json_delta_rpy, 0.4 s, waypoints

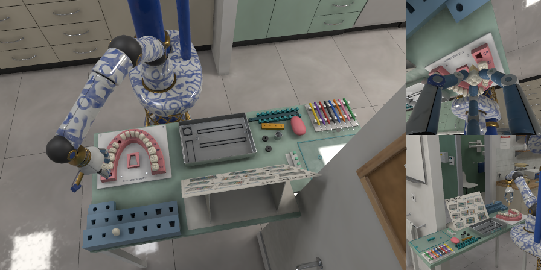R 492 -242 141, -19 14 -97, -86 -49 10, 24, tips 0 -20 146, 18 10 146, -17 10 146. Base. Camera 936 14 1030, -48 11 -87, 21 98 0

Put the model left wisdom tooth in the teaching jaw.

{"arm": {"position": {"x": -9.2, "y": -8.1, "z": -42.5}, "rotation": {"roll": -3.8, "pitch": 3.2, "yaw": -13.7}, "grip": 0.07, "thumb": {"thumb_x": 0.0, "thumb_y": 10.3, "thumb_z": -4.5}, "index": {"index_x": -13.7, "index_y": -7.1, "index_z": -6.5}, "middle": {"middle_x": 13.8, "middle_y": -7.5, "middle_z": -7.0}}, "base": {"forward": 0.2, "left": 0.1, "turn_left": 0.0}}
